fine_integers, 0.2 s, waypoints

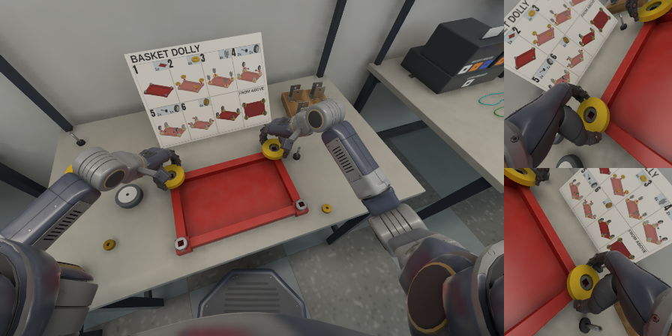R 536 -74 48, 1 0 -100, 67 74 0, 71, tips 16 5 124, 24 91 125, 6 90 125, -10 43 56, -22 42 51. L 429 250 50, 0 -2 -100, -98 21 -1, 68, tips 15 -6 124, 23 -89 126, 6 -90 125, -10 -43 56, -22 -42 51. Base. Head 0 57. Camera 103 1 598, 54 0 -84, 0 -100 0
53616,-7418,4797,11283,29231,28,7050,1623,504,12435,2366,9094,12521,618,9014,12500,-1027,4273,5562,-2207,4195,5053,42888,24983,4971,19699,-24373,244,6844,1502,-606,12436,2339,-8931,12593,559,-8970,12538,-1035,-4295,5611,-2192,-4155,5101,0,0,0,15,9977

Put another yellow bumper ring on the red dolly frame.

53612,-7367,4036,11315,29297,-3,5622,1772,2916,12229,2189,7888,12522,590,7810,12381,-1040,4298,5530,-2154,4153,5090,42864,24994,4140,19638,-24500,140,5479,1703,-3029,12231,2269,-7802,12524,626,-7755,12398,-1071,-4251,5559,-2117,-4054,5195,6,-11,0,45,9885
